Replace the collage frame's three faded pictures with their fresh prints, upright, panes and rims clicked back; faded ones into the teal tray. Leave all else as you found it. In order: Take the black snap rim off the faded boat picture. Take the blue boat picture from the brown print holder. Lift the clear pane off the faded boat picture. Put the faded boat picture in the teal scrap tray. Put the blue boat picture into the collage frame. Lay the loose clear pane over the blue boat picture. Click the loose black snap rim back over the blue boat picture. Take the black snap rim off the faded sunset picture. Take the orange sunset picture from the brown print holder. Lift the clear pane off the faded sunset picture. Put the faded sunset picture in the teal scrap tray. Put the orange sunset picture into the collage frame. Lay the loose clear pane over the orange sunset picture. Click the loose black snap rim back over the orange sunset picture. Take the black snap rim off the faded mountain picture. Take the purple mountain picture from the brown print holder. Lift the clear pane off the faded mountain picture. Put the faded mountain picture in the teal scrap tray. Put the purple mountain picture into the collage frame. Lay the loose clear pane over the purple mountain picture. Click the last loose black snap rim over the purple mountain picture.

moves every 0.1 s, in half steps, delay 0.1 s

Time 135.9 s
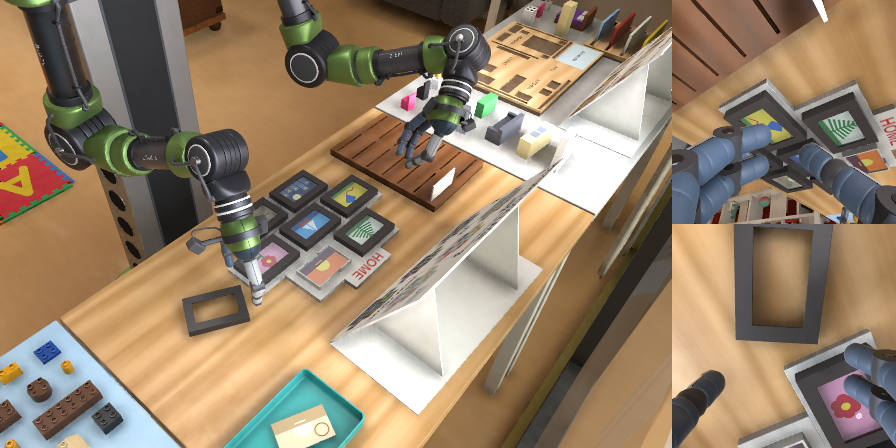C545 R462691403500600502457498590081t500451646i512549647m488548647e385657463 L543675475451587491517500401019t500519645i512483647m488483646e492652531

R435508469497520500500
R454506479498514501500
R473504488
R486500495498504501500
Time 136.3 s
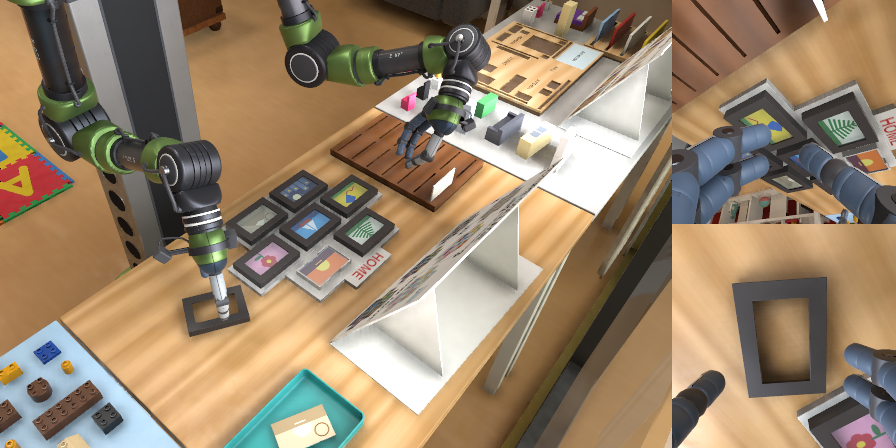C545 R453692398500600501465499594081t500451646i512549647m488548647e382657467 L543675475451587491517500401019t500519645i512483647m488483646e492652531

hold
hold
hold
R498514501
R497528500500502500500
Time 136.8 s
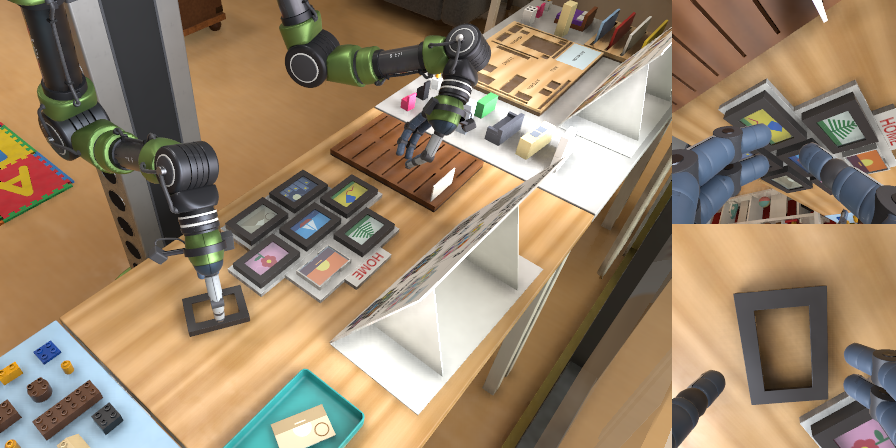C545 R453692398500600501466499594081t500451646i512549647m488548647e382657467 L543675475451587491517500401019t500519645i512483647m488483646e492652531

R497540500
R496544501
R497542502
R497538502
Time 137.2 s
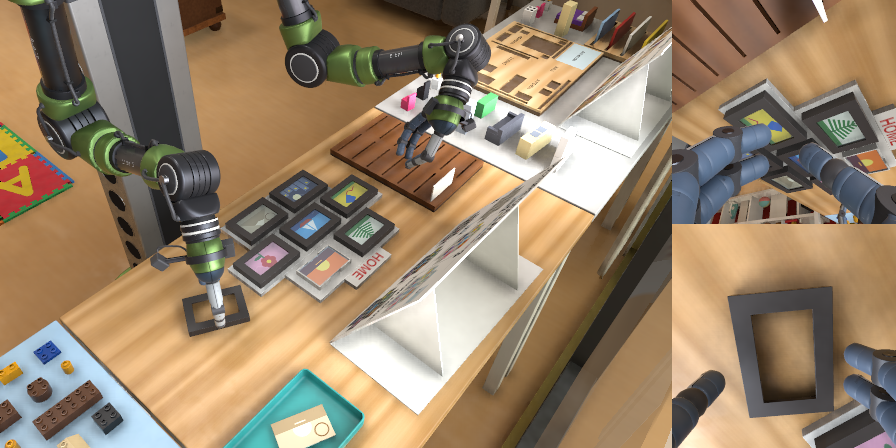C545 R453698398499600501467499594081t500451646i512549647m488548647e381657468 L543675475451587491517500401019t500519645i512483647m488483646e492652531

R498528501
R498520501
hold
R498506501
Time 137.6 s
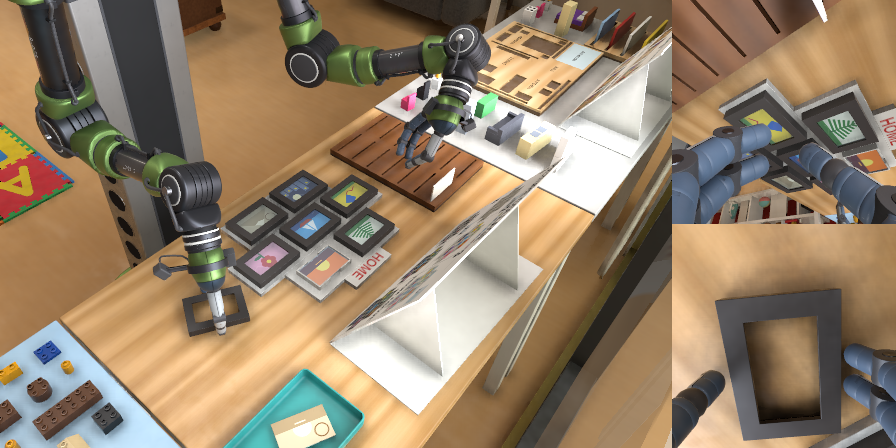C545 R453702398499600501467499594081t500451646i512549647m488548647e380656469 L543675475451587491517500401019t500519645i512483647m488483646e492652531

hold
hold
hold
Rt500504500i500497500m500496500
Rt500511500i500489500m500489500
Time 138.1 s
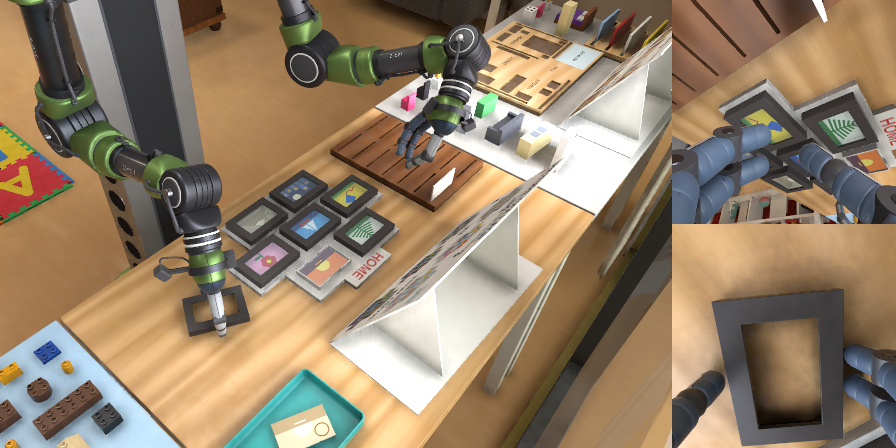C545 R453703398499600501467499594080t500451646i512548647m488548647e380656469 L543675475451587491517500401019t500519645i512483647m488483646e492652531

Rt500506500i500496500m500496500
Rt500514498i500490499m500489499
Rt500522496i500484498m500483498
Rt500524496i500481498m500481498
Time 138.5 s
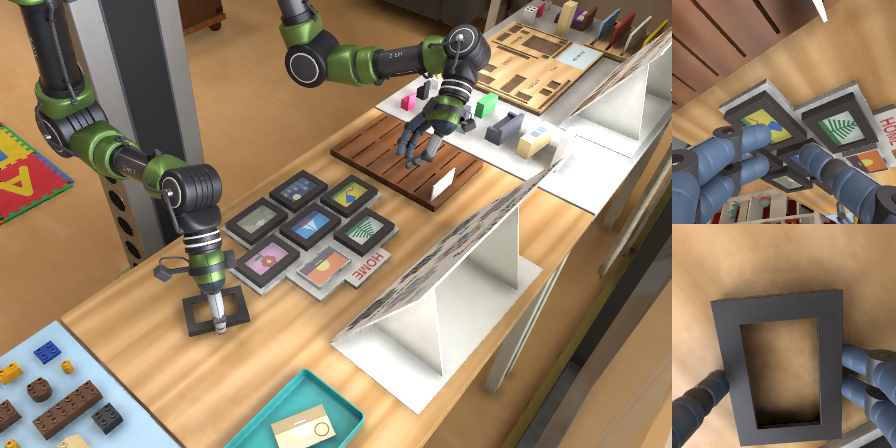C545 R453703398499600501467499594071t500457645i512544647m488544647e380656469 L543675475451587491517500401019t500519645i512483647m488483646e492652531

Rt500526495i500478497m500477497
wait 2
R498492501
R498486501
R498478501
R500470500
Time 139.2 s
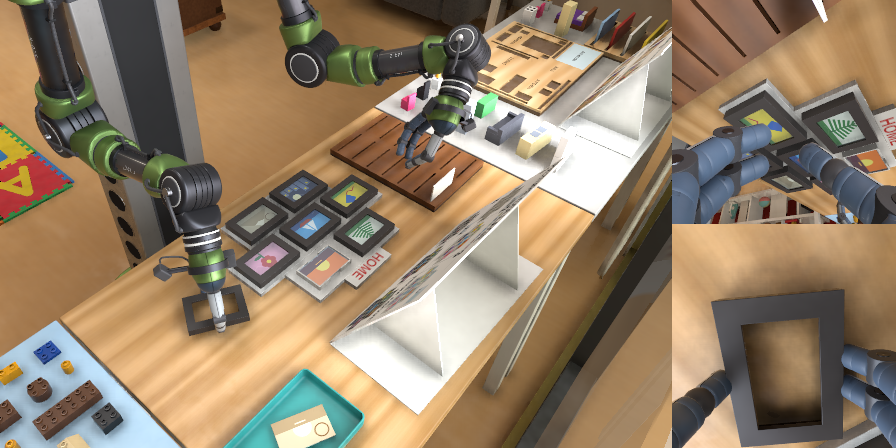C545 R453702398500600501467499594070t500457645i512544647m488544647e380656469 L543675475451587491517500401019t500519645i512483647m488483646e492652531

R501454502
R509440506500496500500
R538440521500488500500
R570448537500478500500
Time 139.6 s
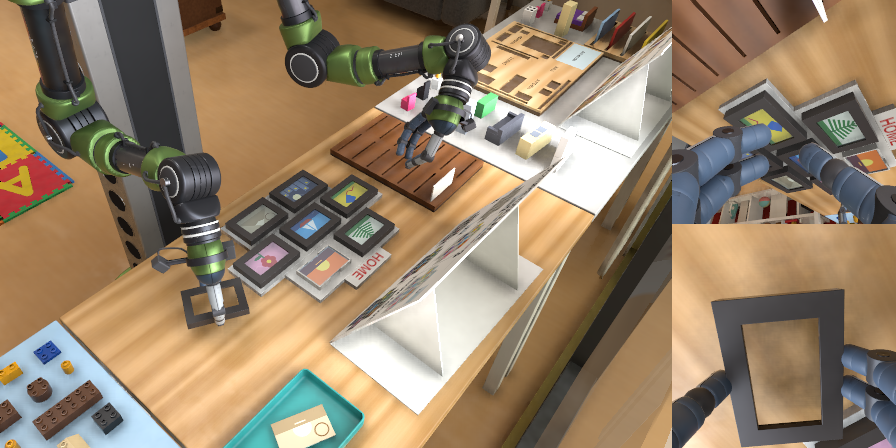C545 R453695399500600500466499594070t500457645i512544647m488544647e382657467 L543675475451587491517500401019t500519645i512483647m488483646e492652531

R601464552500468500500
R617478560500462500500
R626490566502460499500
R627496567502460499500
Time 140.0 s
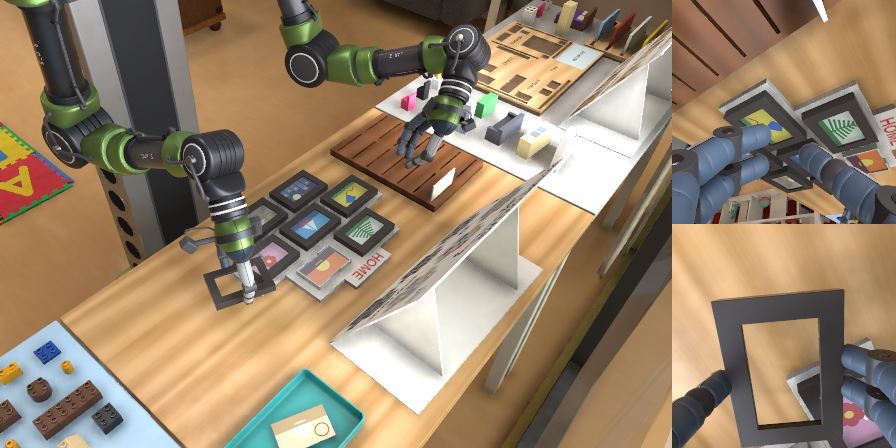C545 R469689406499600500451500587070t500457645i512544647m488544647e389658460 L543675475451587491517500401019t500519645i512483647m488483646e492652531

R626504568502460499500
R622508566500462497500
R610512560500466497500
R595512551500470497500
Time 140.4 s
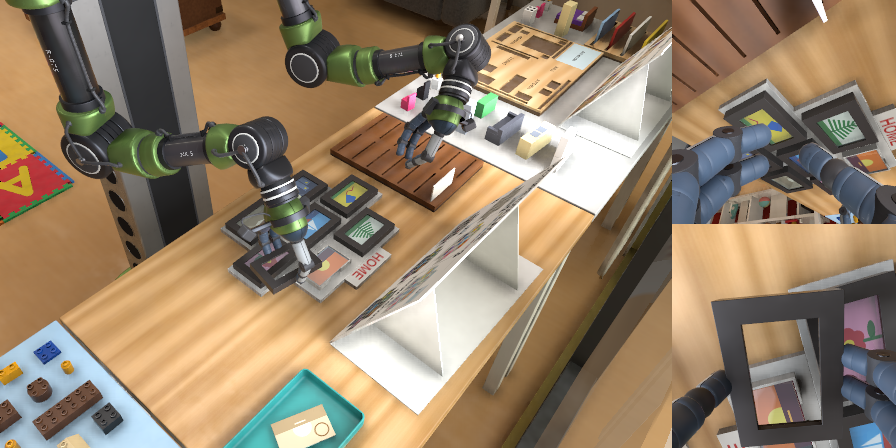C545 R489690417499600500433500575070t500457645i512544647m488544647e399658456 L543675475451587491517500401019t500519645i512483647m488483646e492652531

R571510539502478499500
R549506526502484499500
R526502515
hold
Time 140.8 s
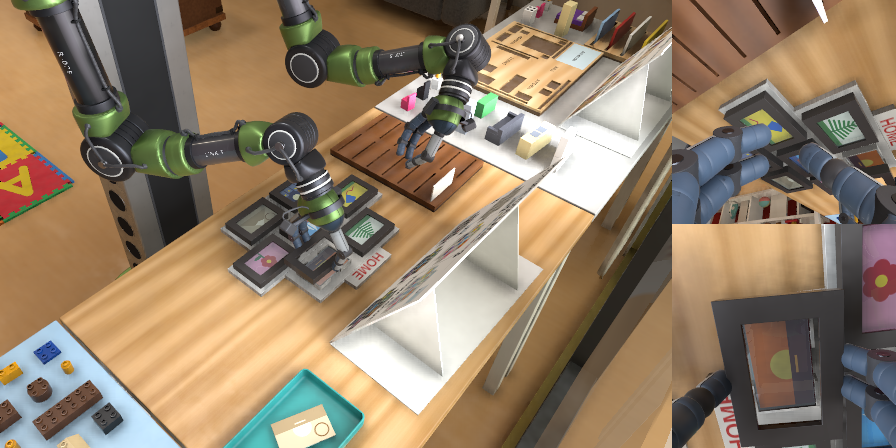C545 R500692423499600500425499566070t500457645i512544647m488544647e406657454 L543675475451587491517500401019t500519645i512483647m488483646e492652531

R502500503
hold
hold
hold
R498518501500498500500t500536490i500469494m500468494
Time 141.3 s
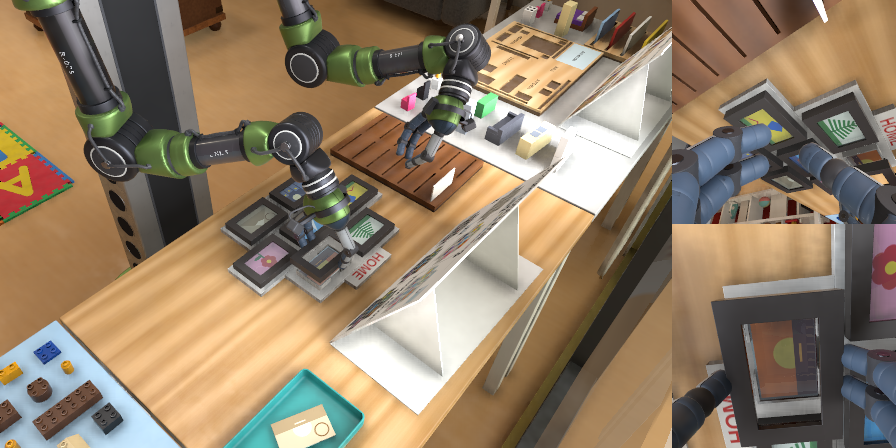C545 R501692424500600500424500565070t500457645i512544647m488544647e406657454 L543675475451587491517500401019t500519645i512483647m488483646e492652531

R500534500501498502500t500542487i500465492m500464492
R498538501t500542486i500464491m500463491
R500528500t500542486i500463491m500462491
R497520500
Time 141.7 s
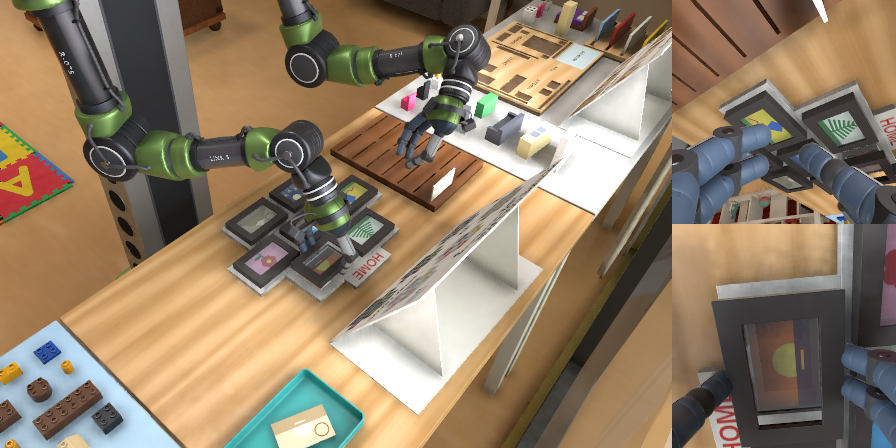C545 R501697424499600501424498564069t500458645i512544647m488544646e406657454 L543675475451587491517500401019t500519645i512483647m488483646e492652531

R497514500
R497514500
R498514501
hold
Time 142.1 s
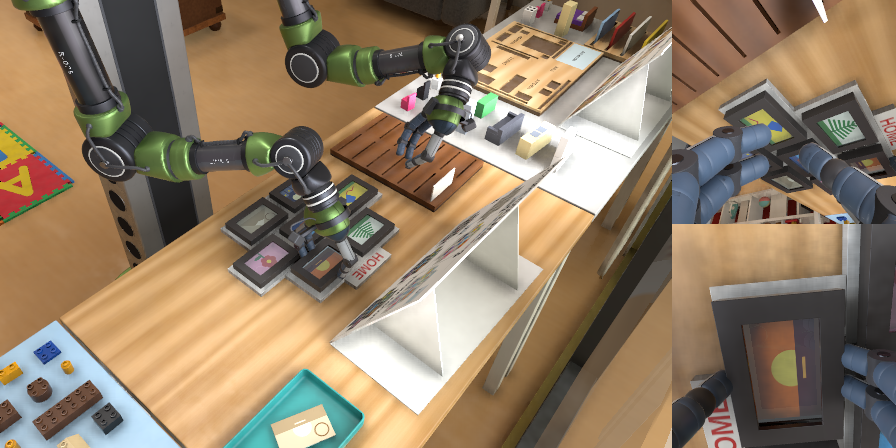C545 R501700424499600501424498564069t500458645i512544647m488544646e405657455 L543675475451587491517500401019t500519645i512483647m488483646e492652531

R500506500
hold
hold
hold
R497508500
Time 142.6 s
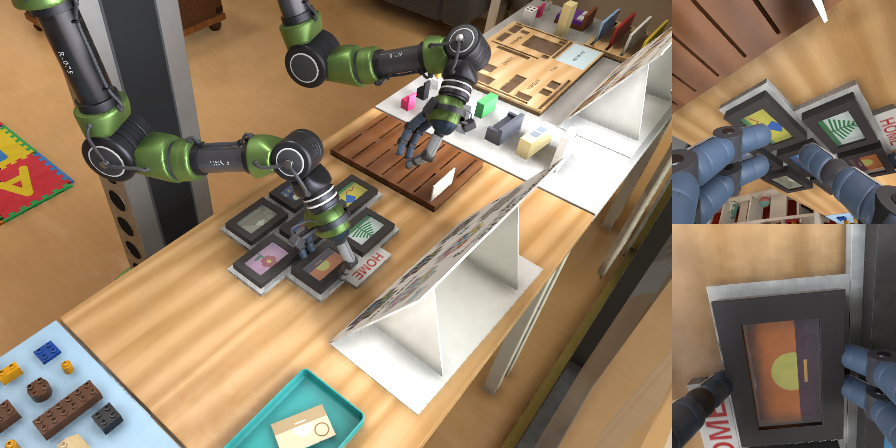C545 R501700424499600501424498564069t500458645i512544647m488544646e405657455 L543675475451587491517500401019t500519645i512483647m488483646e492652531

R497516500
R497522500
R497528500
R497528500t500542486i500464492m500463492
R496526501
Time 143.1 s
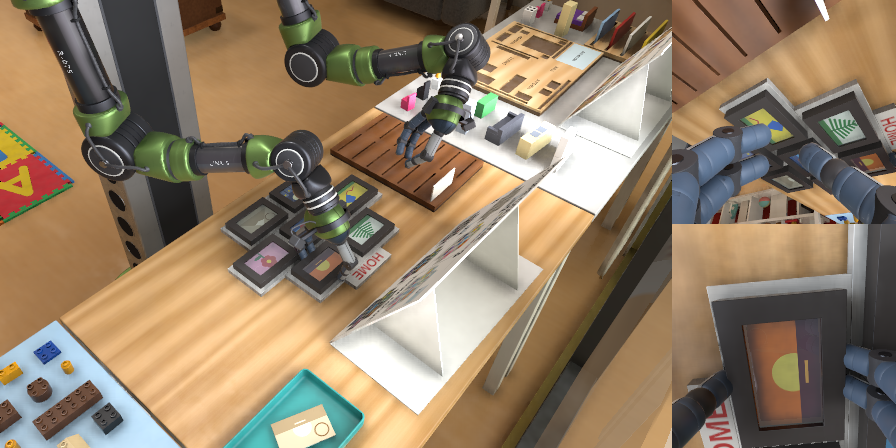C545 R502701424499600501423499564069t500459644i512545646m488545646e406657454 L543675475451587491517499401019t500519645i512483647m488483646e492652531

R496516501
R496506501
R494498502
R496494501
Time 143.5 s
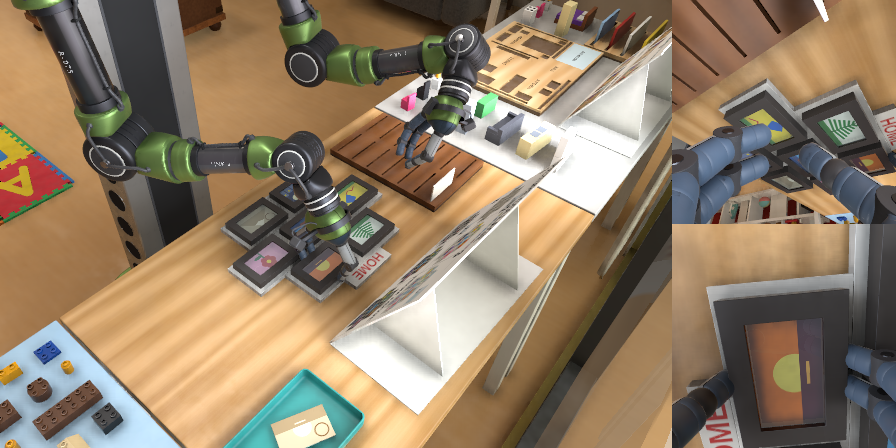C545 R502701423498600502424498564069t500460644i512546646m488546646e406657454 L543675475451587491517500401019t500519645i512483647m488483646e492652531

R497492502
hold
hold
hold
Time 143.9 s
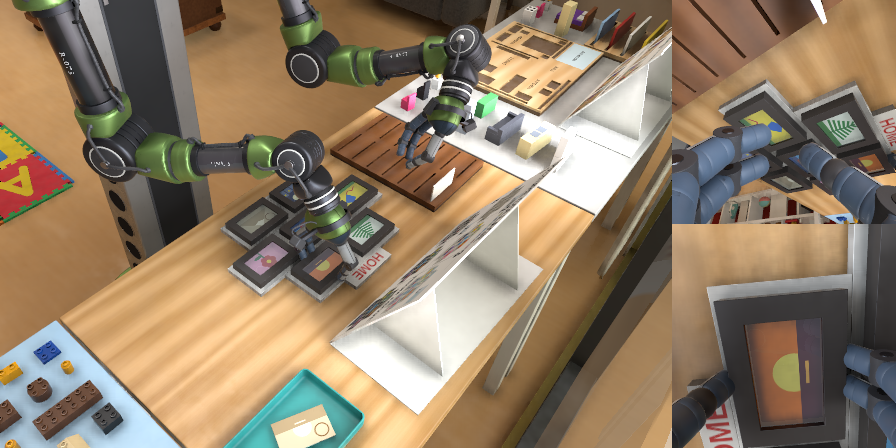C545 R501701423499600501424498564069t500459644i512545646m488545646e405658455 L543675475451587491517500401019t500519645i512483647m488483646e492652531

Rt500532492i500472496m500471496
Rt500511499i500490500m500490500
Rt500499500i500501500m500501500
Rt500498500i500502500m500502500
Rt500498500i500503500m500504500
Ri500503500
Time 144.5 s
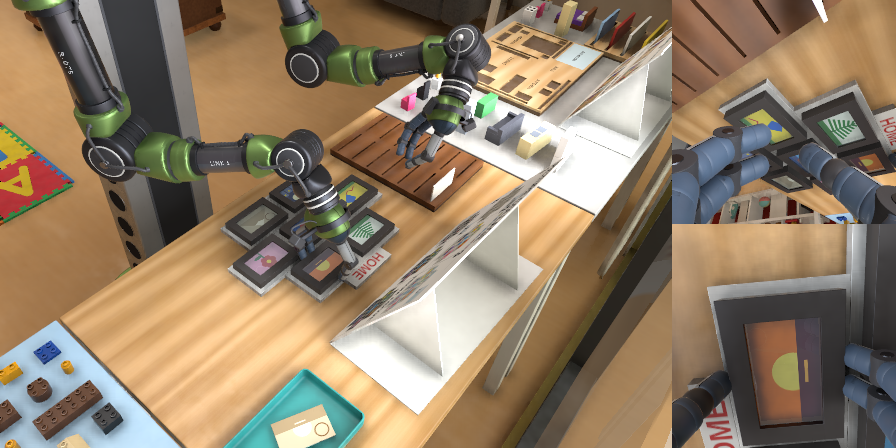C545 R501700424499600501424499564074t500456645i512547647m488546647e405657455 L543675475451587491517500401019t500519645i512483647m488483646e492652531

Rt500499500i500503500
Rm500504500
Ri500503499m500504499
Ri500504499m500505499
hold
R496494501
R496488501i500504500m500506499 L497498500
R496478501i500504500 L488502497
R495468504i500504500 L475508494
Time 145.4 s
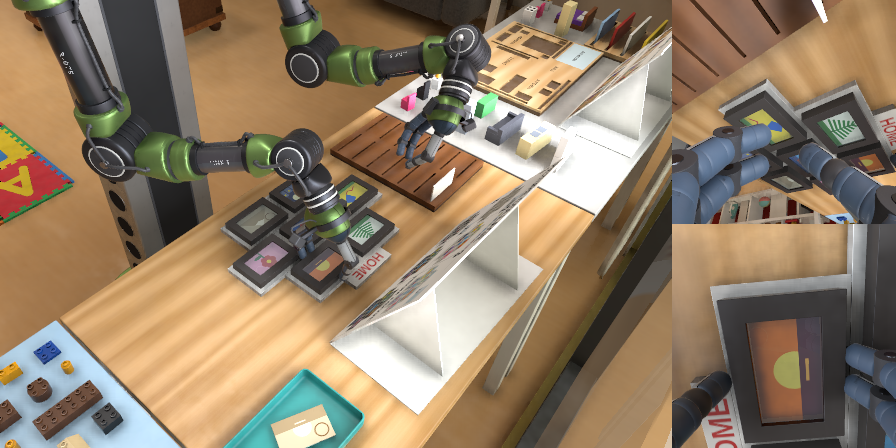C545 R501699423499600501424499564077t500455645i512549646m488549646e405657455 L543675475451587491517500401019t500519645i512483647m488483646e492652531

R488456507 L456518485
R476450515t500497500i500497500m500498500 L438526477
R449454533i500495501m500494501 L416534468
R419464553t500497501 L398540464
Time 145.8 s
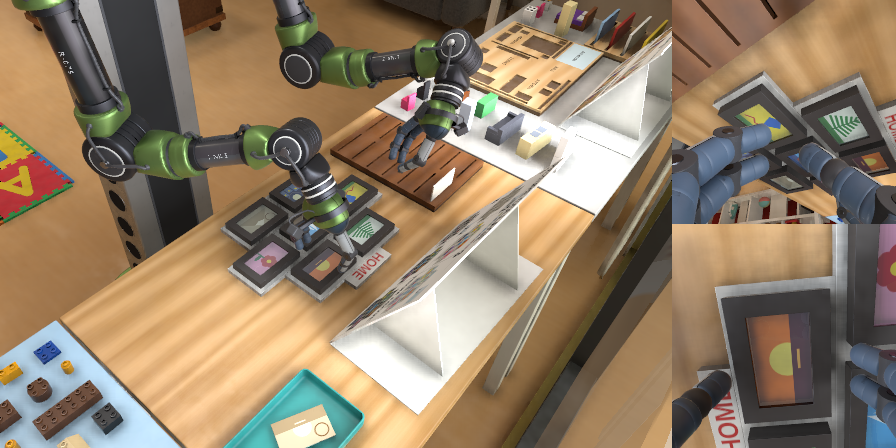C545 R499693425499600501424499564080t500454645i512551646m488552646e404658455 L537678472451587491517500401019t500519645i512483647m488483646e486654532

R393478567t500499501i500496500 L385540459
R379488575i500498500 L378538456500500500500
R376500578 L377532455
R377508576500500500500 L379528455
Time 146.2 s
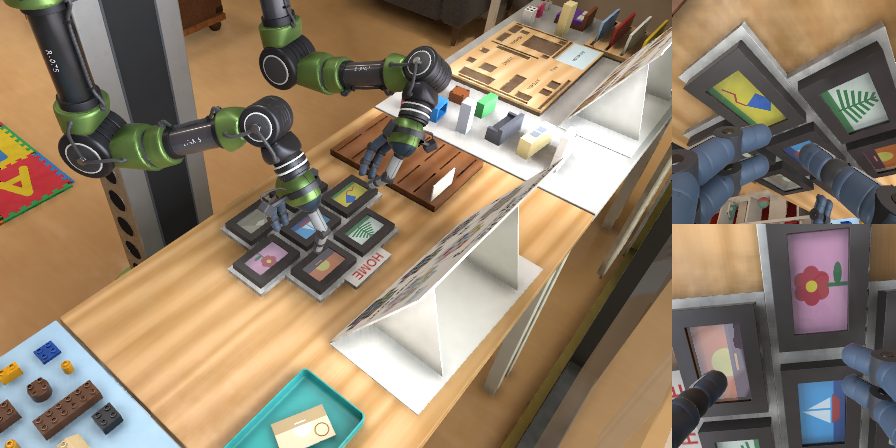C545 R484689435500600501424499564077t500452645i512547647m488547647e386658458 L519684465451587492517500401019t500519645i512483647m488483646e474657536

R390512570 L393520460
R405512560 L408516466
R429510545 L432510476
R451506531 L452506483
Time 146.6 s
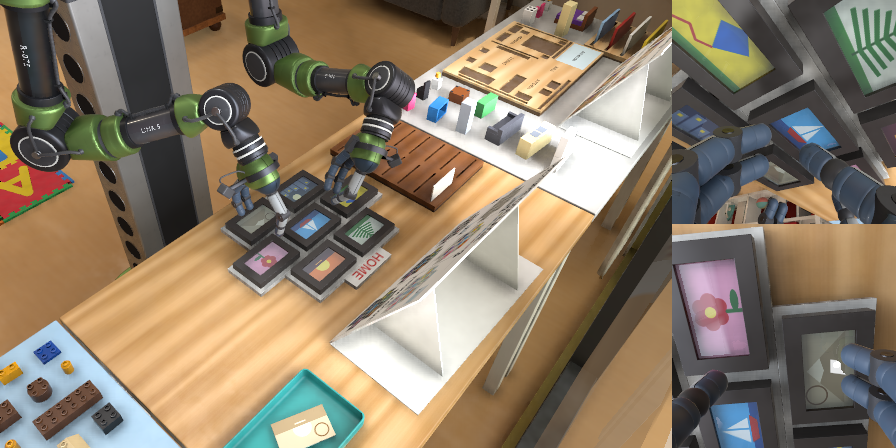C545 R466691445500600500424500564077t500452645i512547647m488547647e368654457 L503688459451587492517500401019t500519645i512483647m488483646e466658540

R472504519 L471502492
hold
hold
hold
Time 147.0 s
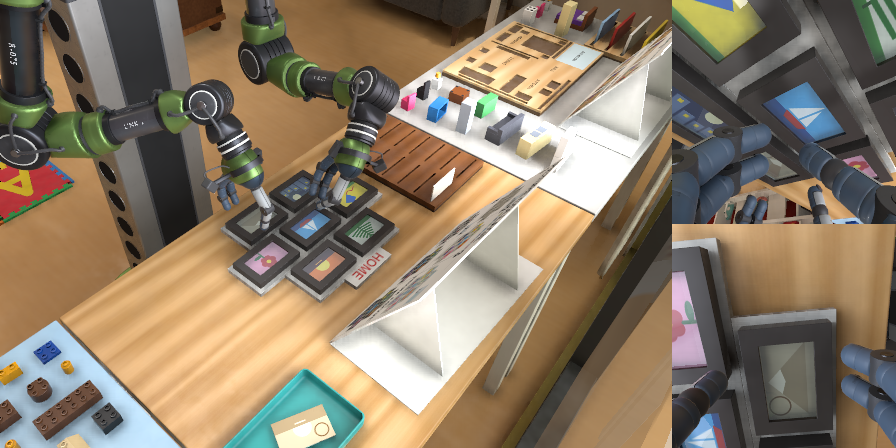C545 R462692448500600501424499564077t500452645i512547647m488547647e364653456 L498688457451587492517500401019t500519645i512483647m488483646e465658541

L498500501
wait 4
R498500504
hold
hold
hold
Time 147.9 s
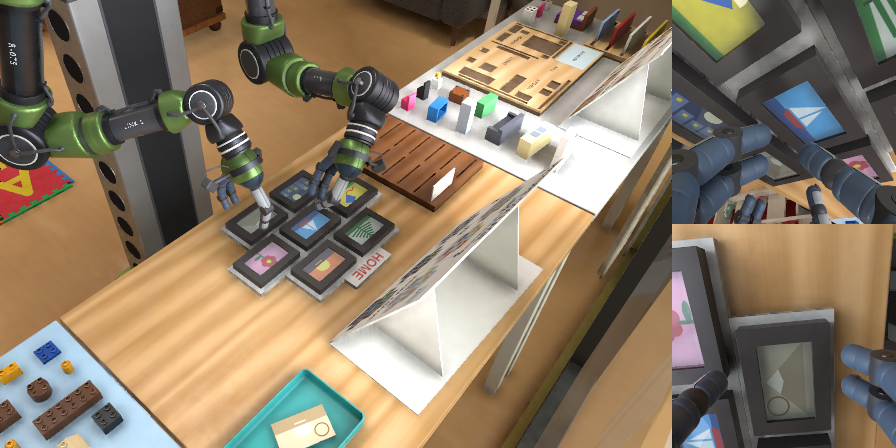C545 R462692449499600501424499564077t500452645i512547647m488547647e364653456 L498688457451587492517500401019t500519645i512483647m488483646e465658541

hold
R500514503 L504512502
R500532503 L508526504
R500546503 L506538505
R500550503 L501542504
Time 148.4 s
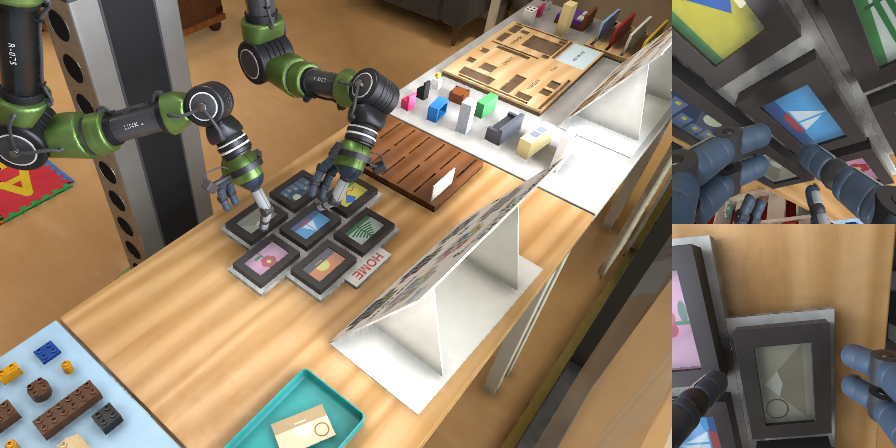C545 R462695449499600501424499564077t500452645i512547647m488547647e364653456 L499691457451587492517500401019t500519645i512483647m488483646e465658541

R498544501 L494536502
R497534502 L490528500
R498524501t500497500
Rt500496500
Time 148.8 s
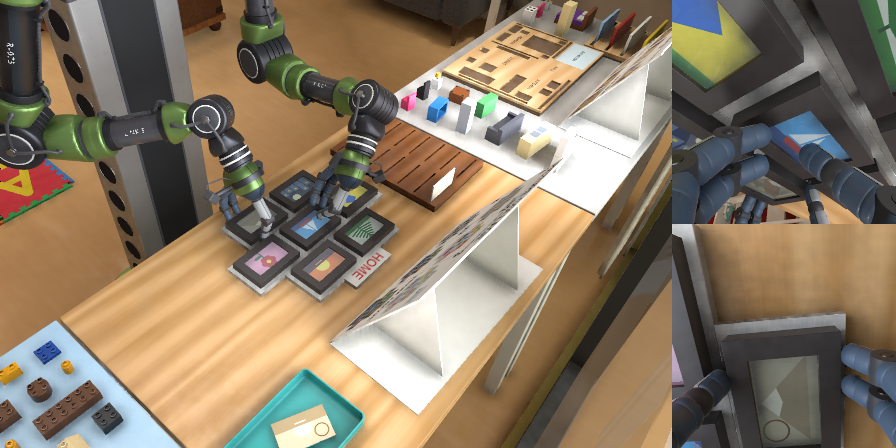C545 R462700449500600500424500565074t500455645i512547647m488547647e362652455 L498696457451587491517500401019t500519645i512483646m488483646e464658542

Rt500496501
Rt500495501
Li500498501
Rt500494501 Li500498502
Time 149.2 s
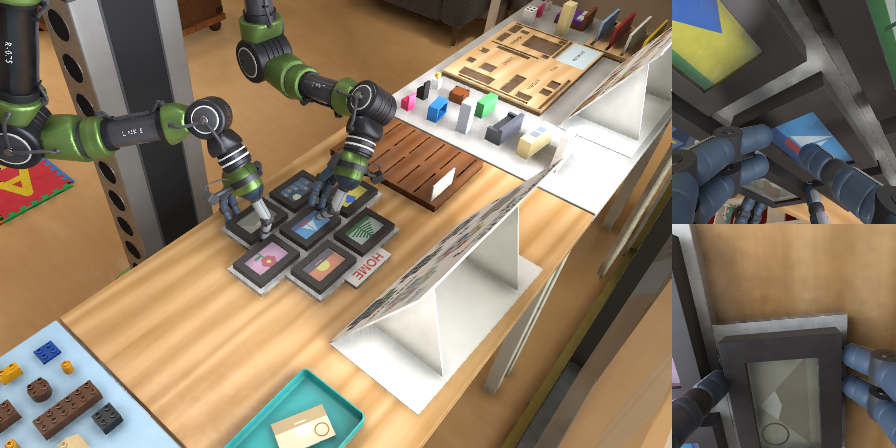C545 R462701449502600499424502564074t500455645i512547647m488547647e362652455 L498696457451587492517500401019t500519645i512484645m488483646e464658542

Rt500499501i500496500m500496500
Rt500500501i500495500m500495500
Rt500501500m500495500 Li500497502
Rt500501500i500499500m500499500
Rt500517498i500487499m500487499 Li500497502
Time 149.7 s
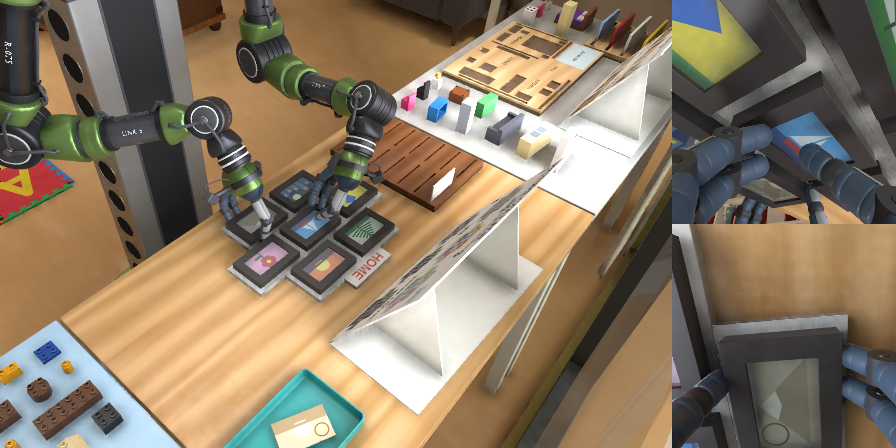C545 R462701449502600499424502564072t500456645i512545647m488545647e362652455 L498696457451587492517500401019t500519645i512483646m488483646e464658542

Rt500533492i500475496m500475496
Rt500544486i500465493m500465493 Li500497503
Rt500543486i500464492
Rt500542487m500464492
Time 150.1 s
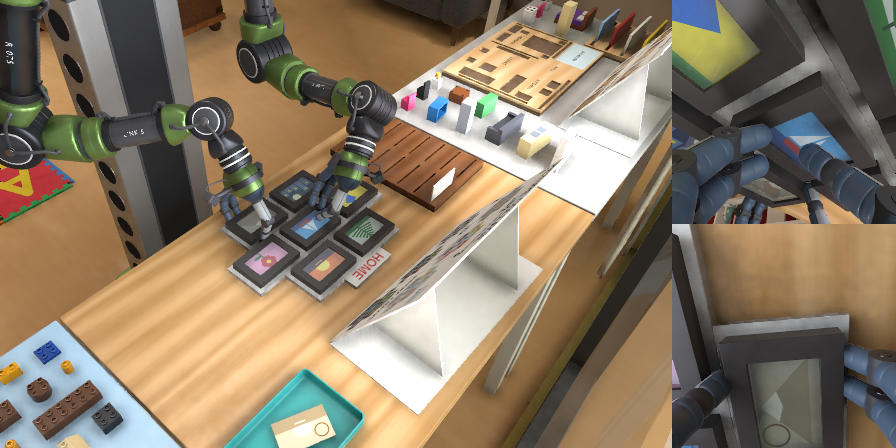C545 R462701449500600500424500564070t500458644i512545647m488545647e363653455 L498696457451587492517500401019t500519645i512483646m488483646e464658542

R496502501t500541487i500463492m500463492 Li500497502
R496496501
R496492501
R497488502
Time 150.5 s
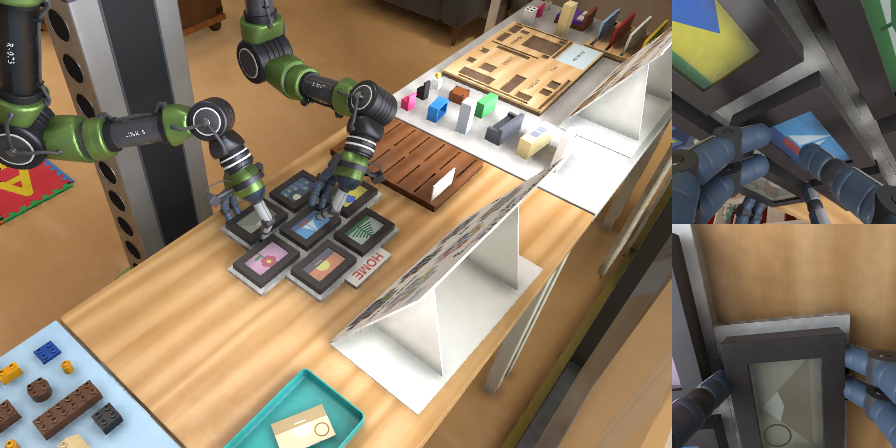C545 R462701449500600500424500564069t500458644i512544647m488544647e363653456 L498696457451587492517500401019t500519645i512482647m488483646e464658542

R497482502
R497478502
R497470502
R496472501
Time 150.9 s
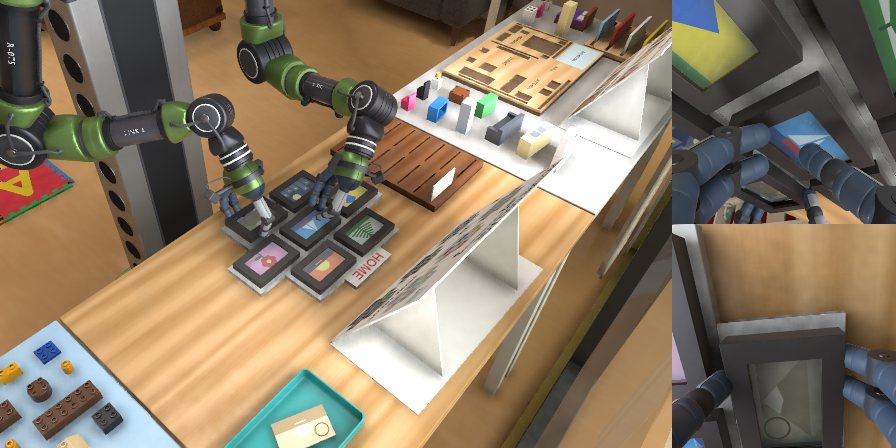C545 R462698449500600500424500565069t500458644i512544647m488544647e363653455 L498696457451587492517500401019t500519645i512482647m488483646e464658542

R497464502
R496460501
R498468501
R500482500
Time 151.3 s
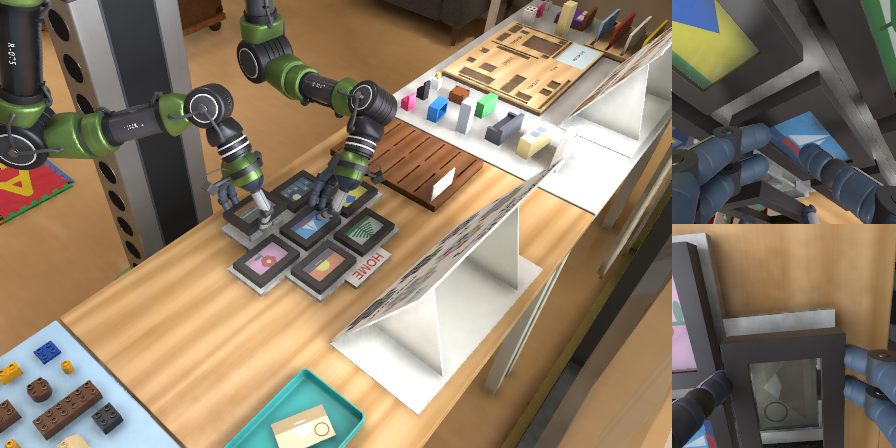C545 R461693449499600501424499564069t500458644i512544647m488544647e364653456 L498696457451587492517500401019t500519645i512483647m488483646e464658542

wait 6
Li500497501
hold
hold
R496498485500504500500 L497496502
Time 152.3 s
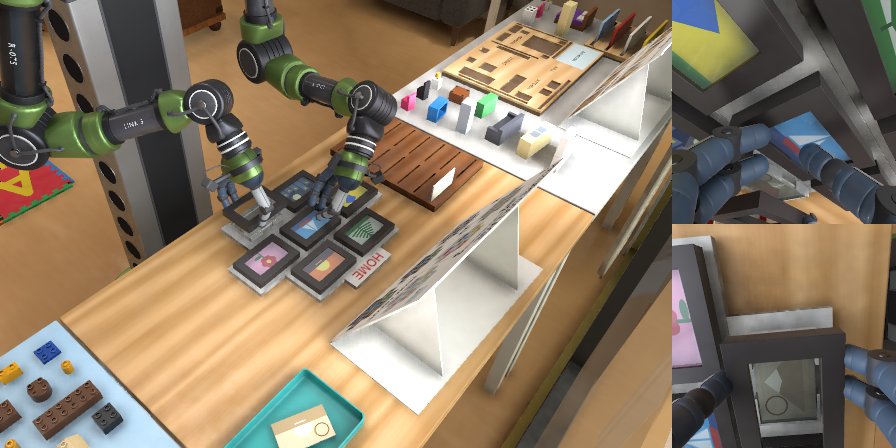C545 R462692449499600501424499564069t500458644i512544647m488544647e364653456 L498696457451587492517500401019t500519645i512482646m488483646e464658542

R492494469500508500500 L497484502
R481490442500516500500 L497460502i500497502
R475488419500524500500 L502440503i500500501
R467486395499532498500 L524426512498492501500i500502499
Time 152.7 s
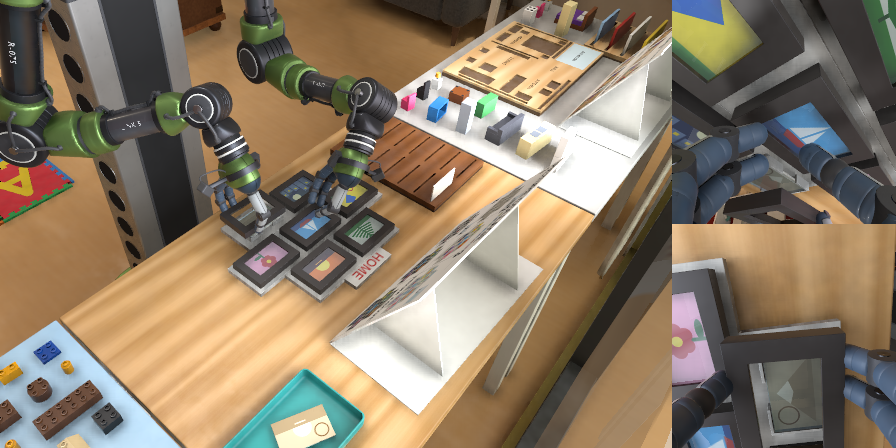C545 R460691441499600501428499570069t500458644i512544647m488544647e363653459 L498691457451587492517500401021t500519645i512480648m488483646e465658542

R462486379499536498500 L550428527498484501500
R459488371497538500500 L584442542500476503500
R459492371497538500500 L608462554498470504500
R462498379497536500500 L625480561498464504500
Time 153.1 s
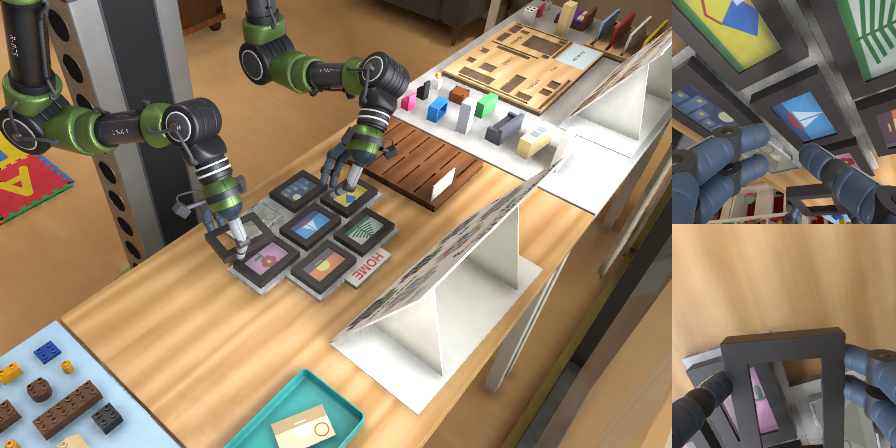C545 R454689422500600501443499582069t500458644i512544647m488544647e367653469 L509682462451586485528499404019t500519645i512482647m488483646e467658540

R465502386497534500500 L632492566498462504500
R468510397498530501500 L633498568498460504500
R470516405498528501500 L633500568498462504500
R474528422498524501500 L633500568498462504500
